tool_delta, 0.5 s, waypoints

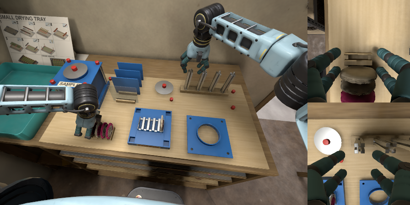R 172 413 489, 2 99 14, 99 0 -12, 43, tips 19 -30 131, 19 30 131, -19 30 131, -19 -30 131. L -277 539 263, -34 94 4, 11 0 99, 58, tips 19 37 131, 19 -37 131, -19 -41 131, -19 40 131. Base. Head 7 54. Camera 1465, 0 81 59, 100 0 0

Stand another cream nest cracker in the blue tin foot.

R500500500500500500501t500499500i500500500m500500500r500500500 L491510377500500500503t500502500i500498500m500504499r500499500 B500500500
